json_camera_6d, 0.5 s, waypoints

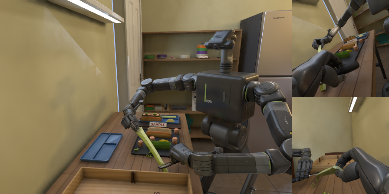R -46 167 949, 49 65 -58, -45 -38 -81, 7, tips 15 33 124, 24 54 124, 6 55 126, -10 43 56, -22 42 51. L 161 287 842, -2 67 74, 45 67 -59, 20, tips 13 -30 123, 22 -65 126, 4 -65 125, -12 -65 123, -22 -45 103. Base. Camera 1404, -2 -97 -26
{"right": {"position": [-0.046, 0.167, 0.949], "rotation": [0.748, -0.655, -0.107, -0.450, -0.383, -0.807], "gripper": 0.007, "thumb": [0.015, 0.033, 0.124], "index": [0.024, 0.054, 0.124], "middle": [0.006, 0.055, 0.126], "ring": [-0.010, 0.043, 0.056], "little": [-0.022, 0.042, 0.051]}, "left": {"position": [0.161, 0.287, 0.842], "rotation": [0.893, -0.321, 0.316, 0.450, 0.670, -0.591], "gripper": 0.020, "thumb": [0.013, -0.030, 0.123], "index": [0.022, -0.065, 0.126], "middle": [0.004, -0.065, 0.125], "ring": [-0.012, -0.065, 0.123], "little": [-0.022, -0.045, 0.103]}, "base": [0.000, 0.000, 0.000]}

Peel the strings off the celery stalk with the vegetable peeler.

{"right": {"position": [-0.046, 0.167, 0.950], "rotation": [0.747, -0.656, -0.108, -0.451, -0.382, -0.807], "gripper": 0.000, "thumb": [0.018, 0.049, 0.119], "index": [0.023, 0.049, 0.122], "middle": [0.006, 0.047, 0.123], "ring": [-0.011, 0.044, 0.055], "little": [-0.022, 0.042, 0.051]}, "left": {"position": [0.181, 0.306, 0.814], "rotation": [0.890, -0.329, 0.317, 0.457, 0.664, -0.592], "gripper": 0.005, "thumb": [0.016, -0.057, 0.113], "index": [0.020, -0.053, 0.122], "middle": [0.004, -0.056, 0.122], "ring": [-0.012, -0.056, 0.121], "little": [-0.025, -0.053, 0.106]}, "base": [0.000, 0.000, 0.000]}
